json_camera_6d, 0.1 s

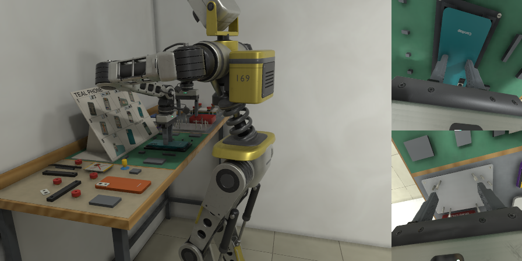R -40 -87 1525, 3 96 27, -95 -5 29, 80. L -120 43 1295, 3 96 26, -30 26 -92, 36. Base. Camera 410, -3 -96 -27
{"right": {"position": [-0.040, -0.087, 1.525], "rotation": [-0.299, 0.262, -0.918, -0.954, -0.055, 0.295], "gripper": 0.080}, "left": {"position": [-0.120, 0.043, 1.295], "rotation": [0.955, 0.055, -0.292, -0.296, 0.259, -0.919], "gripper": 0.036}, "base": [0.000, 0.000, 0.000]}

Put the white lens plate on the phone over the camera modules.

{"right": {"position": [-0.041, -0.088, 1.526], "rotation": [-0.299, 0.259, -0.918, -0.954, -0.053, 0.295], "gripper": 0.080}, "left": {"position": [-0.125, 0.033, 1.285], "rotation": [0.962, 0.044, -0.269, -0.271, 0.257, -0.928], "gripper": 0.032}, "base": [0.000, 0.000, 0.000]}
